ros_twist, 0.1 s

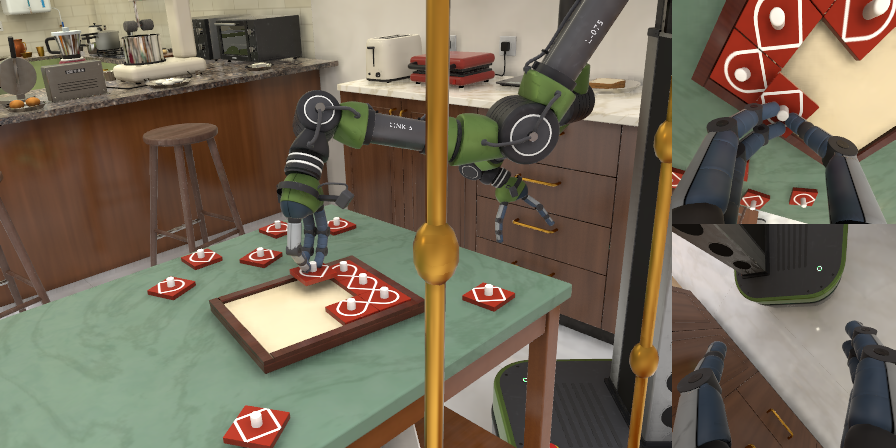R 128 -356 611, -29 33 -90, 96 9 -28, 126, tips 0 -75 146, 12 74 147, -12 74 147. L 633 374 868, 0 0 -100, 34 94 0, 2, tips 0 10 146, 12 -13 147, -12 -5 145. Base. Camera 480 1286 1293, 10 -93 -36, -99 -8 -7

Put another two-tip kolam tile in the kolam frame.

right_twist: {linear: {x: 0.000, y: 0.000, z: 0.000}, angular: {x: 0.00, y: 0.00, z: 0.00}}
right_gripper: {position: 0.126}
right_thumb: {thumb_x: 0.000, thumb_y: 0.000, thumb_z: 0.000}
right_index: {index_x: 0.000, index_y: 0.000, index_z: 0.000}
right_middle: {middle_x: 0.000, middle_y: 0.000, middle_z: 0.000}
left_twist: {linear: {x: 0.009, y: 0.033, z: -0.016}, angular: {x: -0.07, y: -0.02, z: 0.01}}
left_gripper: {position: 0.000}
left_thumb: {thumb_x: 0.000, thumb_y: 0.000, thumb_z: 0.000}
left_index: {index_x: 0.000, index_y: 0.000, index_z: 0.000}
left_middle: {middle_x: 0.000, middle_y: 0.000, middle_z: 0.000}
cmd_vel: {linear: {x: 0.000, y: 0.000}, angular: {z: 0.00}}
